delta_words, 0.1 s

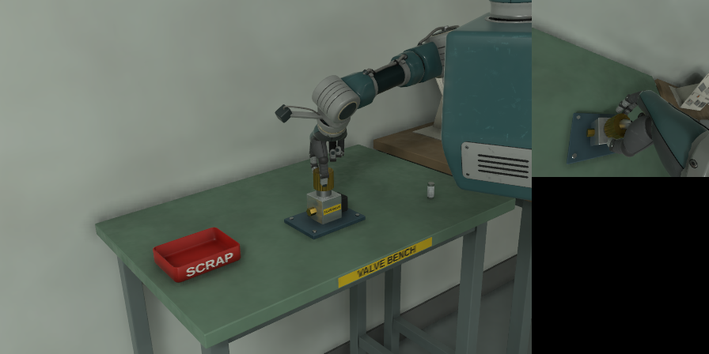R 93 489 1219, -1 100 -1, -7 0 100, 51, tips 15 14 124, 24 80 125, 6 80 125, -10 40 66, -21 40 59. Base. Camera 604, -2 37 93, 100 6 0

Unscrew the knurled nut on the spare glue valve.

R right 1 down 1 away 1 cw 29 tipright 1 close 10t500508499i499496500m500496499r500500499l500500499 B500500500
